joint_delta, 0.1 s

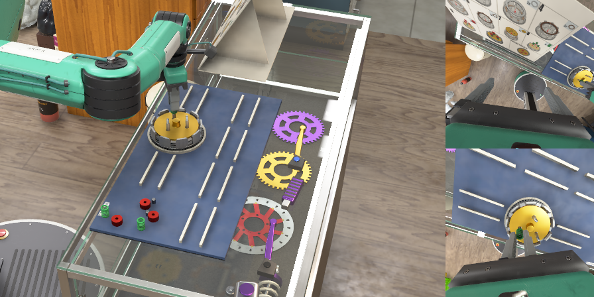R joints 96 27 -105 108 -89 77 -115, 524 -63 91, 0 0 -100, 26 -97 0, 16. L joints 116 53 -99 103 -72 98 -130, 560 290 304, 0 0 -100, 0 -100 0, 110. Torso joints 741. Base. Camera 625 -1501 1170, 1 76 -65, 100 0 2

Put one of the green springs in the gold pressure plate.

R485495485494481482503484 L494503497505495493501500 T508 B500500500
